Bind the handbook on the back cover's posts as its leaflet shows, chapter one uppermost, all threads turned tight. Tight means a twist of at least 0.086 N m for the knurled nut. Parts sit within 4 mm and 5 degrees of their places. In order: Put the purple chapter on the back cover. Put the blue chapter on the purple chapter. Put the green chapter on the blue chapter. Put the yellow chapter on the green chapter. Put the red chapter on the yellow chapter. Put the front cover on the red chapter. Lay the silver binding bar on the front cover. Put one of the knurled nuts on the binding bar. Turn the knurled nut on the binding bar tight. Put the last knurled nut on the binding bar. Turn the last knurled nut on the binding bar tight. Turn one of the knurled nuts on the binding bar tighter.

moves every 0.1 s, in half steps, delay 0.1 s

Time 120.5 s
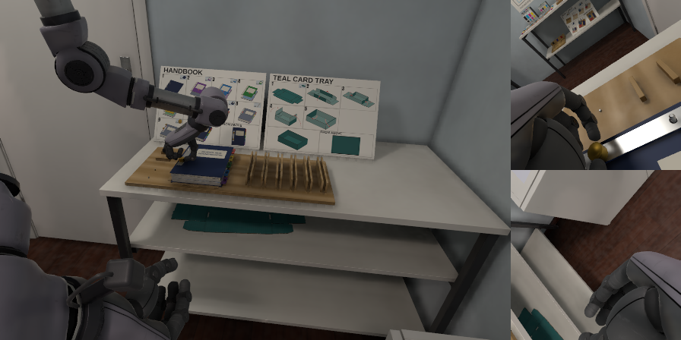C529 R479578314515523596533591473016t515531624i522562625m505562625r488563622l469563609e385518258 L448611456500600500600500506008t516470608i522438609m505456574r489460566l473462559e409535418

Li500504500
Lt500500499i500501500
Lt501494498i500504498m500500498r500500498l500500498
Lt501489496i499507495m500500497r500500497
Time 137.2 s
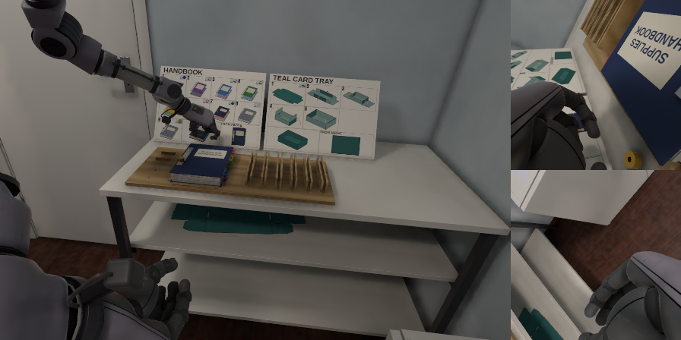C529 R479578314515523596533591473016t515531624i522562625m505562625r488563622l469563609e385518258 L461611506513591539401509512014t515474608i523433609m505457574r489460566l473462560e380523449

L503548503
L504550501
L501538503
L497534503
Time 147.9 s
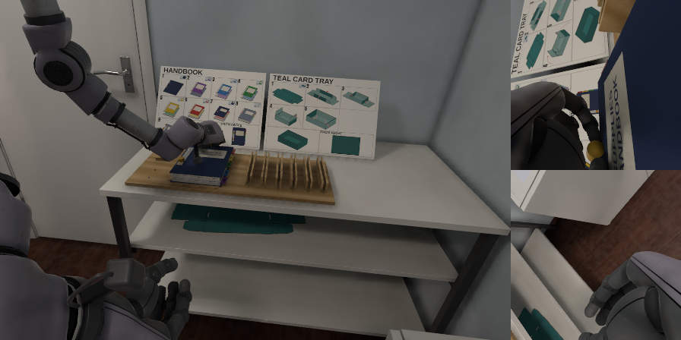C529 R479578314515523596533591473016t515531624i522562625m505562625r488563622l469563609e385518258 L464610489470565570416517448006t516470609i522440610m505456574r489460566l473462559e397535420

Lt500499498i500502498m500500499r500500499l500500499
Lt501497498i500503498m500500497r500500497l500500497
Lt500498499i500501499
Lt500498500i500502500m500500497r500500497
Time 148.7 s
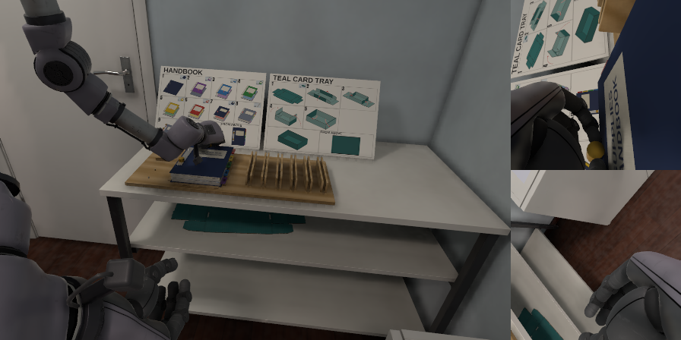C529 R479578314515523596533591473016t515531624i522562625m505562625r488563622l469563609e385518258 L464610489470565570416517448006t515470608i522441609m505456568r489459561l473461555e397535420

hold
L500494500
L498486499498498499500
L496474501490492497500
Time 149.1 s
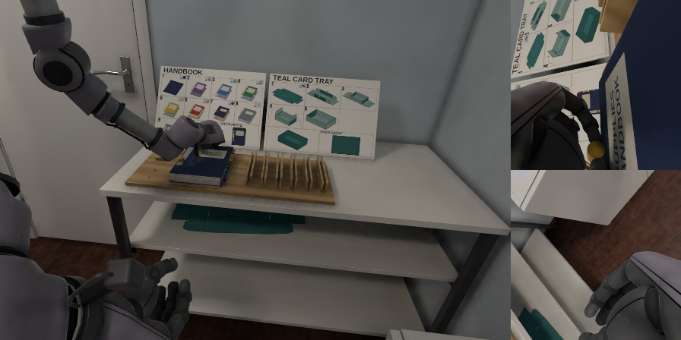C529 R479578314515523596533591473016t515531624i522562625m505562625r488563622l469563609e385518258 L464609489470565570416517448006t516470608i522442610m505456568r489459561l473461555e396535419

L494468500482484492500
L490468497468472481500
L485474493458460474500t500496499i500504499
L482482492457452469500t500496498m500500499r500499499l500500499
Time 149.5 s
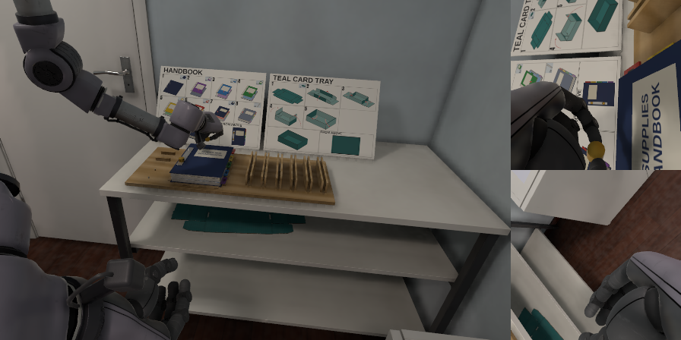C529 R479578314515523596533591473016t515531624i522562625m505562625r488563622l469563609e385518258 L462604488468578553426515434006t516470608i522442610m505456568r489459561l473461555e392535419

L482488492460446468500t500495498i499504498m500500498r500499498
L480494491465442465500i500505497r500499498l500499498
L480496489470440463500t501495498m500499497r500499497l500499498
L480498489476440458500l500499498
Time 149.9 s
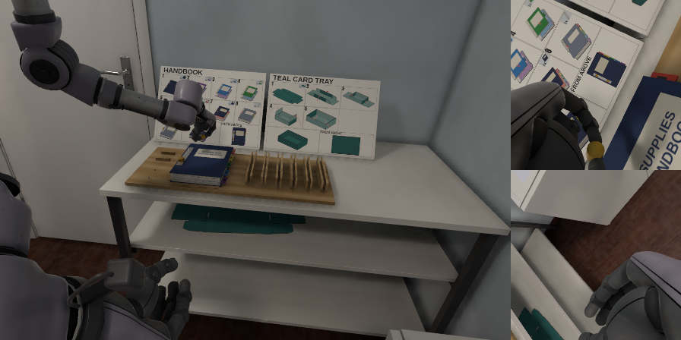C529 R479578314515523596533591473016t515531624i522562625m505562625r488563622l469563609e385518258 L459603485476595518459507409005t515469608i522442610m505456566r488458559l472461553e389535421

L480500489479440455500m500499498
L478502489483442455500t502497499i500504498
L478502489488442452500t501498500i500502499m500500501r500500501
L478506489493444451500m500501502r500501502l500501502
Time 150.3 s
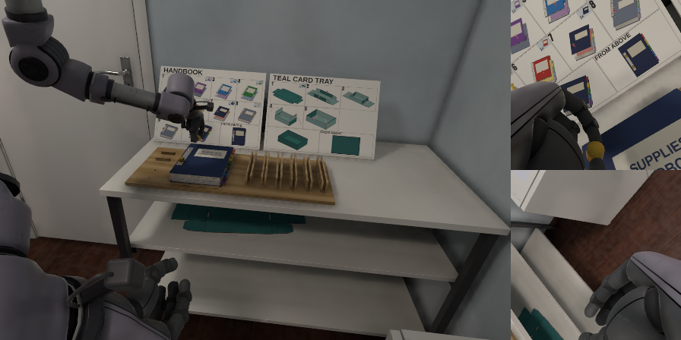C529 R479578314515523596533591473016t515531624i522562625m505562625r488563622l469563609e385518258 L456603481505600500502500400006t515469608i522442610m505455564r488457557l472460552e383534423

L479510487498444449500i500503499m500501503r500501503
L480512485504444449500t501496498
L480514483508446450500r500500501
L482516486511452453500t501497499
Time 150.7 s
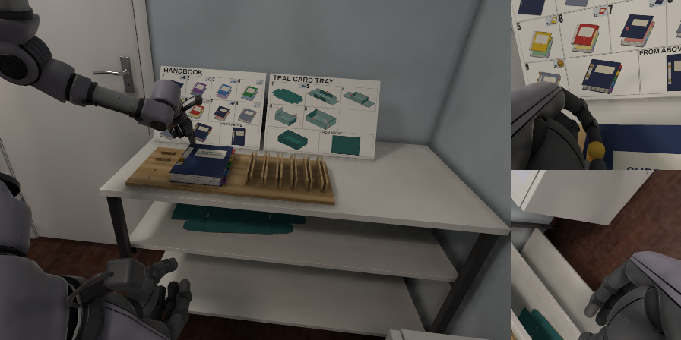C529 R479578314515523596533591473016t515531624i522562625m505562625r488563622l469563609e385518258 L453605479539592509539492408005t515469608i522442610m505456567r488458560l473461554e375533419

L485516489513462460500
L490514491511474472500m500500501l500500501
L494510494508484482500
L497504497503492490500
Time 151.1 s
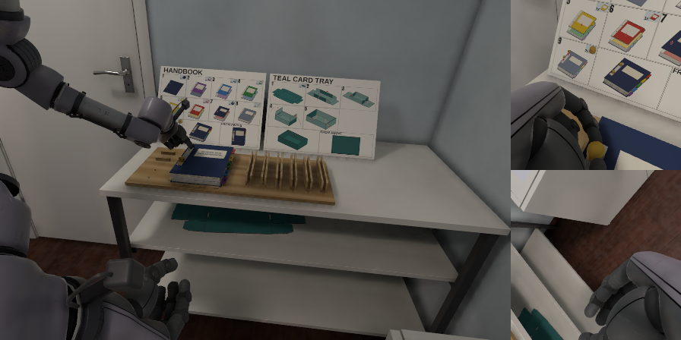C529 R479578314515523596533591473016t515531624i522562625m505562625r488563622l469563609e385518258 L451607477556578527558487419006t516470608i522442610m505456567r488458560l473461554e373533413

hold
hold
hold
L501504503
L501508503
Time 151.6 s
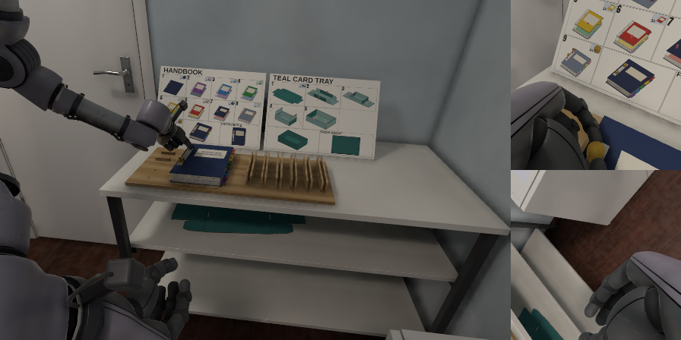C529 R479578314515523596533591473016t515531624i522562625m505562625r488563622l469563609e385518258 L450608477557577529559486421006t516470608i522442610m505456568r488458560l473461555e372533412

L502510501
L500512500
L500512500
L500510500
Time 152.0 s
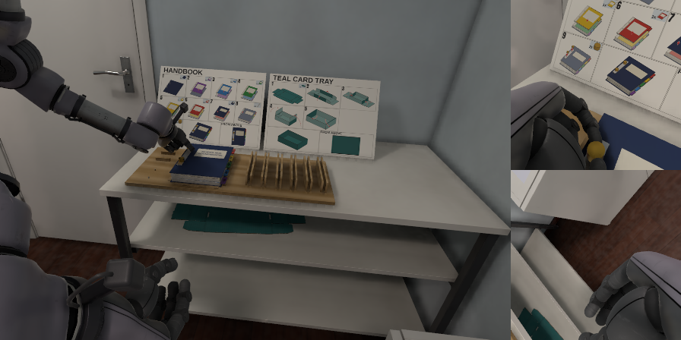C529 R479578314515523596533591473016t515531624i522562625m505562625r488563622l469563609e385518258 L451610477557577529559486421006t516470608i522442610m505456568r488458560l473461555e374533413

L500506500
hold
hold
L500502500500520500500
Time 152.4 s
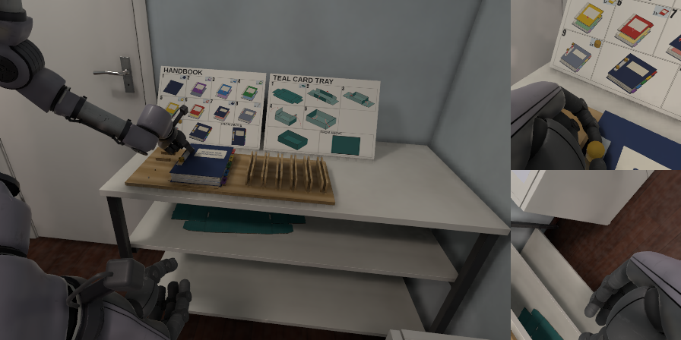C529 R479578314515523596533591473016t515531624i522562625m505562625r488563622l469563609e385518258 L451611477557577529559486421006t516470608i522442610m505456568r488458560l473461555e374533413

L499502502500540500500
L499500504500548500500
L501500503500550500500
L501500503500548500500
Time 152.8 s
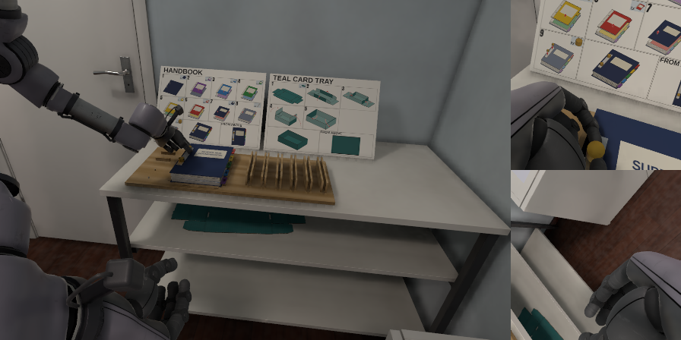C529 R479578314515523596533591473016t515531624i522562625m505562625r488563622l469563609e385518258 L451611477562577516540486410006t516470608i522442610m505456568r488458560l473461555e369531416

L499500502500546500500
L500500500498530499500
hold
hold
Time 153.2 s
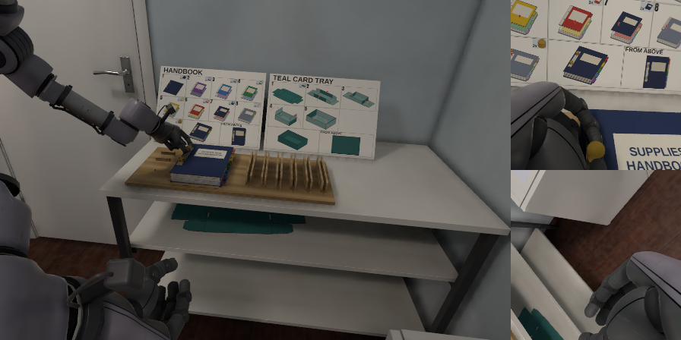C529 R479578314515523596533591473016t515531624i522562625m505562625r488563622l469563609e385518258 L451611477564577497512486402006t516470609i522442610m505456568r488458560l473461555e363528423

hold
L500500500500498500500t500498499i500502499r500500501
L500498500500492500500t500499500i500501500r500500501
L501498498500478500500t500501500i500499500r500500499
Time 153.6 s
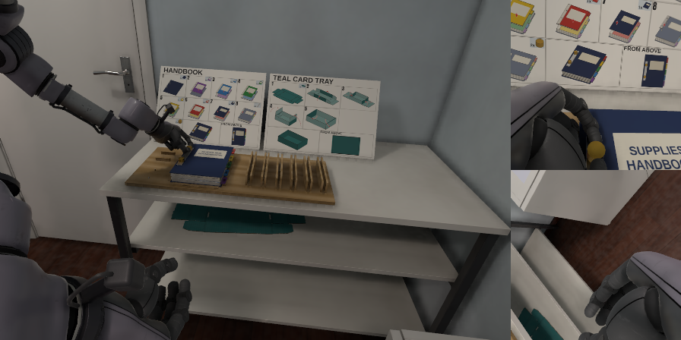C529 R479578314515523596533591473016t515531624i522562625m505562625r488563622l469563609e385518258 L451611477564577496512485402006t516470609i522442610m505456568r488458560l473461555e363527424

L503496499501458503500r500500499
L503496499498432518500t500501500i500499500
L503496499491414535500i500499500
L506496496479406544500t501502500i501497500
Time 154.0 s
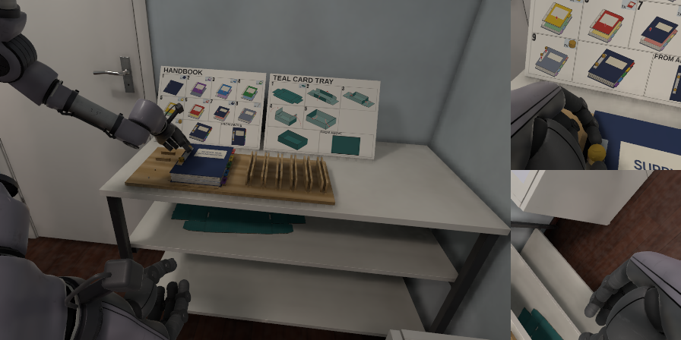C529 R478578314515523596533591473016t515531624i522562625m505562625r488563622l469563609e385518258 L450610478551584521554487417009t515472609i522440610m505456568r488458559l473461555e374533414

L505496497471404543500t501504500i501494500m500500502r500501502l500501501
L506496496462402538500m500500504r500501504l500501503
L506496496458402533500t500501499m500500505r500501505l500501504
L504498499453402527500t499498499m500500504r500501504
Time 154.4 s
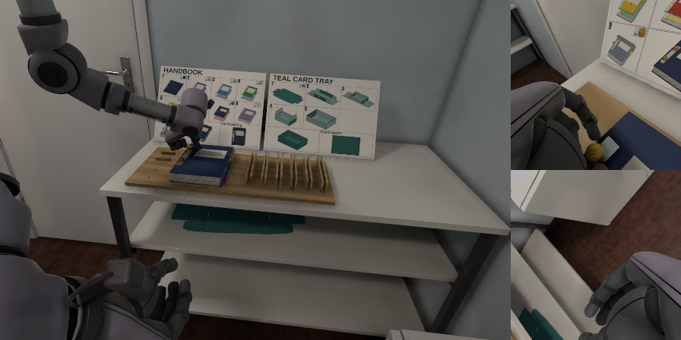C529 R479578314515523596533591473016t515531624i522562625m505562625r488563622l469563609e385518258 L449611477513597519596493472015t516476609i523435610m505456571r489459563l473462557e403535421

L503498503454408519500t499497500
L501496503469442511500r500500502l500500501
L498496499485474506500m500500501
hold
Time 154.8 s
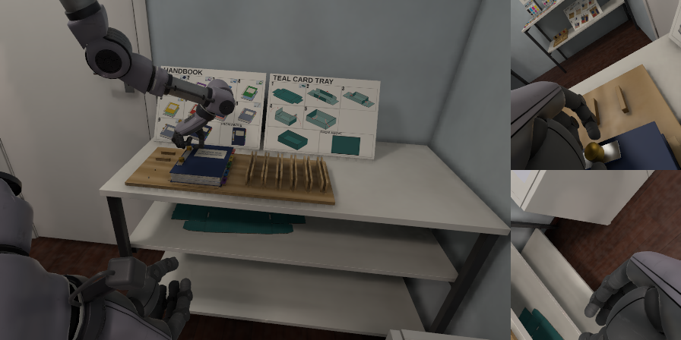C529 R479578314515523596533591473016t515531624i522562625m505562625r488563622l469563609e385518258 L449610476500600500599500516013t515473609i523435610m505456574r489460566l473462559e418529433

hold
hold
hold
L499500502
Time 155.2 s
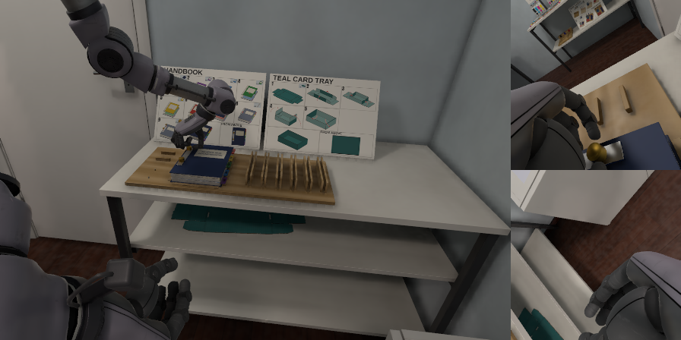C529 R479578314515523596533591473016t515531624i522562625m505562625r488563622l469563609e385518258 L449610476500600500599500516013t515473609i523435610m505456574r489460566l473462559e418529433

L501500503
hold
hold
hold
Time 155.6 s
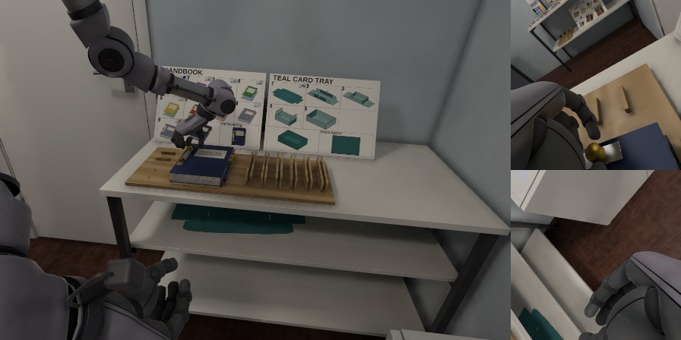C529 R479578314515523596533591473016t515531624i522562625m505562625r488563622l469563609e385518258 L449610476500600500599500516013t515473609i523435610m505456574r489460566l473462559e418529433

L499502497
hold
L499502497
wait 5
L501500498
hold
